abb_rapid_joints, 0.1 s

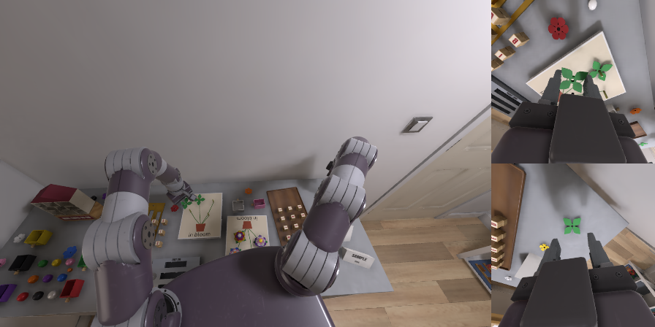R joints 52 66 10 58 1 46 -84, 388 -601 110, 0 1 -100, 52 -85 -1, 54. L joints -7 54 13 88 1 24 38, 493 136 94, 1 0 -100, 53 -85 1, 44. Torso joints 824. Base. Head -17 50. Camera 17 -25 876, 61 -19 -77, -30 -96 0
T_ROB_R: MoveAbsJ [51.8,65.7,10.1,58.2,0.7,46.3,-83.8], vmax, fine, tool0;
T_ROB_R: g_MoveTo 54.2;
T_ROB_L: MoveAbsJ [-6.7,54.1,13.2,88.1,0.5,24.1,37.9], vmax, fine, tool0;
T_ROB_L: g_MoveTo 44.3;
Set_torso [824.4];
Set_base [0.0,0.0,0.0];
Set_head [-17.2,49.8];

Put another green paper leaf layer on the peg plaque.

T_ROB_L: MoveAbsJ [-6.9,54.1,13.6,88.6,0.5,23.3,38.1], vmax, fine, tool0;
T_ROB_L: g_MoveTo 44.0;
Set_base [0.1,0.1,0.0];
Set_head [-17.1,49.8];
